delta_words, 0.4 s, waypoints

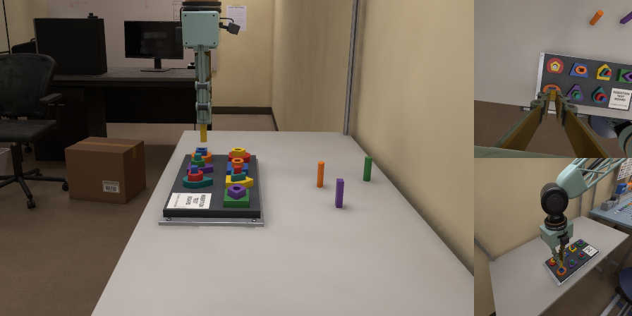R -78 236 1148, 1 100 0, -2 0 -100, 13. Base. Camera 378, 0 29 96, 100 -1 0

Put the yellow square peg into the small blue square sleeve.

R left 8 down 13 away 3 tipleft 1 close 6 B500500500
